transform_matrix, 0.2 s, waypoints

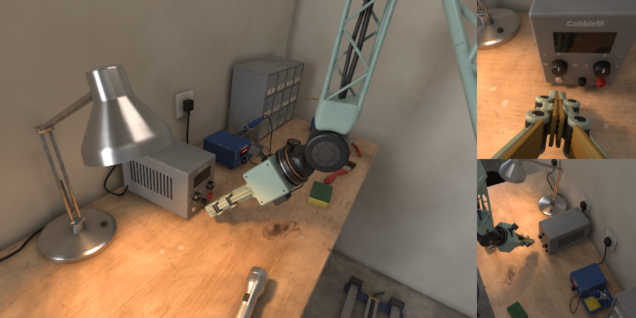R 574 -290 62, 65 16 -74, 5 -99 -16, 0. Camera 259 192 554, 41 -76 -50, -84 -53 11
matrix: 0.756 0.051 0.653 0.574 -0.067 -0.986 0.155 -0.290 0.652 -0.161 -0.741 0.062; gripper: 0.000

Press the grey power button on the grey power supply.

matrix: 0.756 0.051 0.652 0.587 -0.067 -0.986 0.155 -0.287 0.651 -0.161 -0.742 0.047
